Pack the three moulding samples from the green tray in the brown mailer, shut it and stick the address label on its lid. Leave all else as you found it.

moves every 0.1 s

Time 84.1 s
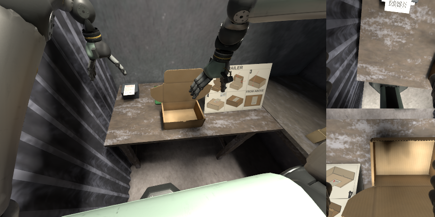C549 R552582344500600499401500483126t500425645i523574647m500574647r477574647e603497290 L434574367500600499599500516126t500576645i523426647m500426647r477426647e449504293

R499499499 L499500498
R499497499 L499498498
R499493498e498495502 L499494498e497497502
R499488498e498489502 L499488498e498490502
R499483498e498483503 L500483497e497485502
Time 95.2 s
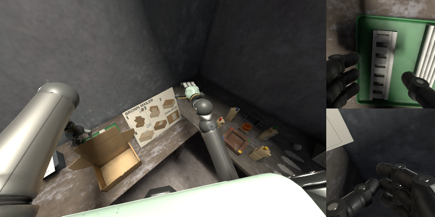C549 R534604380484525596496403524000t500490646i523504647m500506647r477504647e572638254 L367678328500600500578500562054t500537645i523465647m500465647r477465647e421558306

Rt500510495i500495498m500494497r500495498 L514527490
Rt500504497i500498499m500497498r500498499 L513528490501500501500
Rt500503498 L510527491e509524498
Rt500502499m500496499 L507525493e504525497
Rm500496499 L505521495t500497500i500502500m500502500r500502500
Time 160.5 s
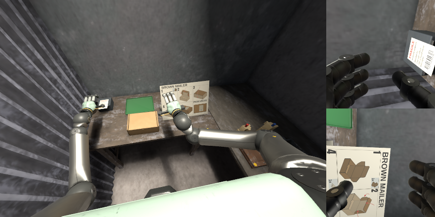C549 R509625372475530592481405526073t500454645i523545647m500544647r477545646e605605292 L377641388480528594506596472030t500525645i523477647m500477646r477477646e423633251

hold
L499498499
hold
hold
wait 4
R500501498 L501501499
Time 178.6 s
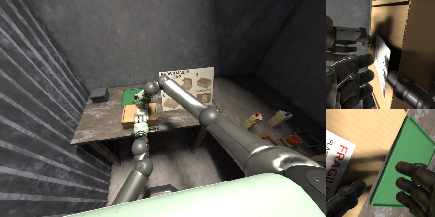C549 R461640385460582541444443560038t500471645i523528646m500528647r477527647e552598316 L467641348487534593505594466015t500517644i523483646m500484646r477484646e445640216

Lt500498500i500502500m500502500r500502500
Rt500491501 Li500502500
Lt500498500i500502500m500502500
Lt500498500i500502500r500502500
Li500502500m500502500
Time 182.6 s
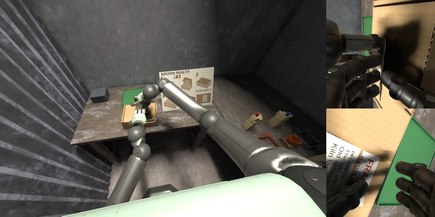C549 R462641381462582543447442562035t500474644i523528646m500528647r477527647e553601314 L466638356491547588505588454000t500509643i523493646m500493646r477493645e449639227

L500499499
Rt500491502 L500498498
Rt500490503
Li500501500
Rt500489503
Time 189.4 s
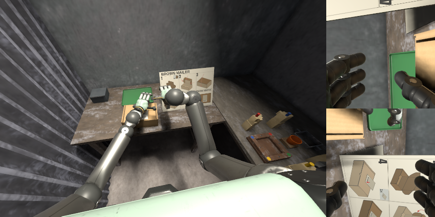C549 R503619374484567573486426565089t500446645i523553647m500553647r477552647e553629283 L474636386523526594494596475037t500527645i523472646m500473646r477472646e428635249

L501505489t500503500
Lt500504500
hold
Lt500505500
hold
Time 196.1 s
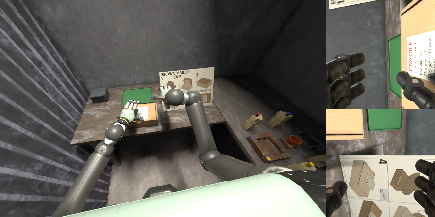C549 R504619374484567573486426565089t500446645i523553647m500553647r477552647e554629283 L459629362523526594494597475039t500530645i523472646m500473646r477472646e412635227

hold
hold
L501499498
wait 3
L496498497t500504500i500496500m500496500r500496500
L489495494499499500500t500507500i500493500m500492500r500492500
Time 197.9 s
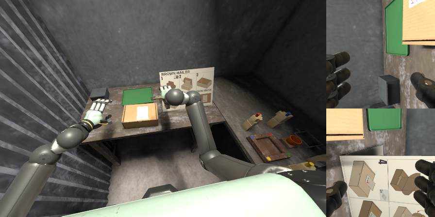C549 R504619374484567573486426565089t500446645i523553647m500553647r477552647e554629283 L423616346514537592495593463079t500549645i523452647m500452646r477452646e383617213

L495497497
hold
hold
hold
hold
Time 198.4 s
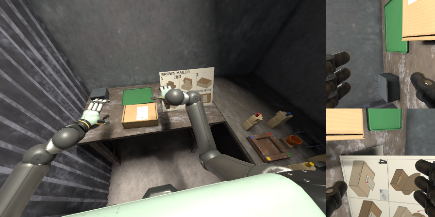C549 R504619374484567573486426565089t500446645i523553647m500553647r477552647e554629283 L421615345514537592495593463079t500549645i523452647m500452646r477452646e382615212

hold
hold
hold
hold
hold
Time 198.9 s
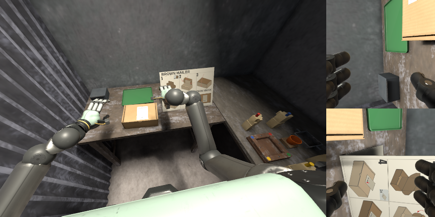C549 R504619374484567573486426565089t500446645i523553647m500553647r477552647e554629283 L421615345514537592495593463079t500549645i523452647m500452646r477452646e382615212

done
